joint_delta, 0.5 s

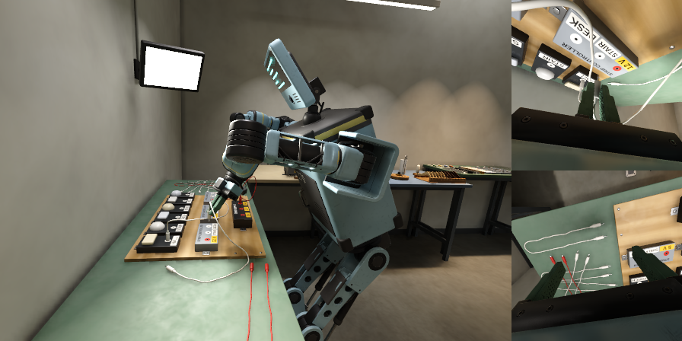R joints 51 104 -16 113 106 -94 18, 354 -507 219, 0 0 -100, 0 100 0, 110. L joints 128 14 -111 117 -116 96 -45, 474 80 108, 55 31 -77, -49 87 0, 10. Torso joints 418. Base. Camera 454 924 443, -15 -97 -21, -99 14 5

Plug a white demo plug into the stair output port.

R500500499500500500500500 L477488479492469491515490 B500500500
